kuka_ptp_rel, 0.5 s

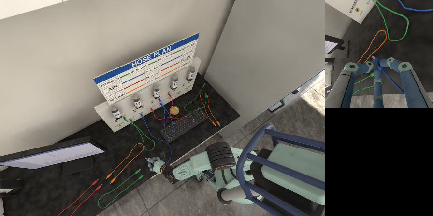R joints -65 39 112 63 -40 143, 334 503 101, 69 32 -65, -57 -32 -76, 9, tips 0 -11 143, 13 4 144, -13 4 144. Torso joints 268. Base. Camera 164 519 1216, 39 -25 -89, -53 -85 1

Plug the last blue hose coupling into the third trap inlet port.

PTP_REL {A1 8.95, A2 -6.44, A3 1.21, A4 5.41, A5 1.01, A6 -9.46}
GRIP(0.0)
SET_index({index_x -0.4, index_y 0.7, index_z -1.2})
